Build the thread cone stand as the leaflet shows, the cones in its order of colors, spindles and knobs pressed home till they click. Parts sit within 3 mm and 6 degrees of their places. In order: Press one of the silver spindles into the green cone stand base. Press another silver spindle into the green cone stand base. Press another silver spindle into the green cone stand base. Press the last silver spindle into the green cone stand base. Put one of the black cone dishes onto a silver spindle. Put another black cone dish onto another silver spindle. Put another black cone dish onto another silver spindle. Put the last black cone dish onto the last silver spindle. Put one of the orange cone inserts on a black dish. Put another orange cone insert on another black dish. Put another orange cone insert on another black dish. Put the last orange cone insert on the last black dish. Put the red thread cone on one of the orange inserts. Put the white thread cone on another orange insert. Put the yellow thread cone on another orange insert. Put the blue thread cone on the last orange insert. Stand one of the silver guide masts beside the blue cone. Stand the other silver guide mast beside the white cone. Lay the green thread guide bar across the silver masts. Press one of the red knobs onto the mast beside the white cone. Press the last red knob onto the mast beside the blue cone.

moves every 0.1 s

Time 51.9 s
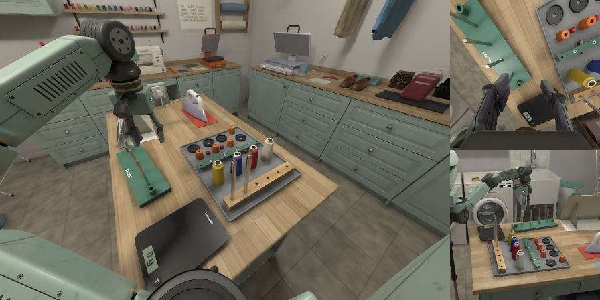C540 R440567347500600503600500509061e412541266 E476540

R550497542505485501500
R549507541505485501500e521492540
R550513542505484501500e519505546
R549517542505484501500
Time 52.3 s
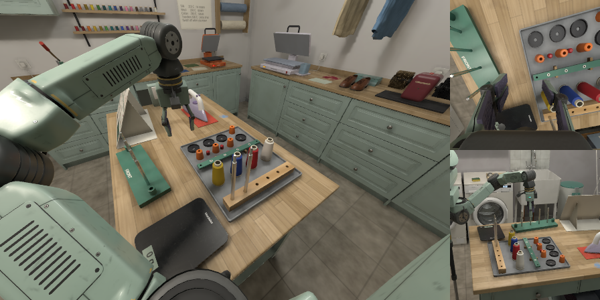C540 R461568363497600508595500531066e421536283 E476540

R549519542505485501500e524509547
R547518540505485502500e527512547
R548519540504485502500
R549520541504485502500
